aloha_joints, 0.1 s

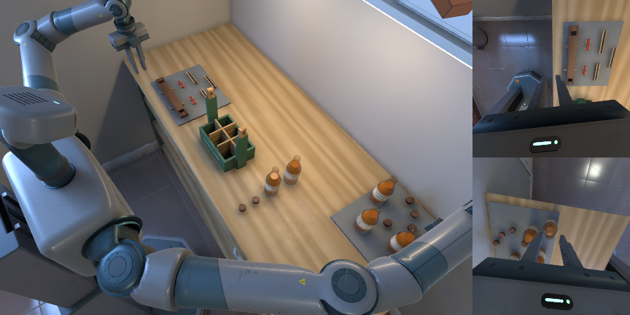R joints 104 50 -107 42 -79 92 -92, 693 -631 202, 0 0 -100, -99 12 0, 44. L joints 100 80 -79 117 -79 108 -51, 447 481 258, 0 0 -100, 100 0 0, 24. Torso joints 727. Base. Camera 150 -495 1034, 35 43 -83, 78 -63 0
[1.754, 1.393, -1.379, 2.034, -1.371, 1.883, -0.892, 0.19, 1.812, 0.877, -1.869, 0.740, -1.382, 1.608, -1.609, 0.34, 0.727, 0.000, 0.000, 0.000]

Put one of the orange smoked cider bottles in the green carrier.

[1.754, 1.393, -1.379, 2.034, -1.371, 1.883, -0.891, 0.19, 1.805, 0.876, -1.868, 0.743, -1.380, 1.601, -1.606, 0.34, 0.727, 0.000, 0.000, 0.000]
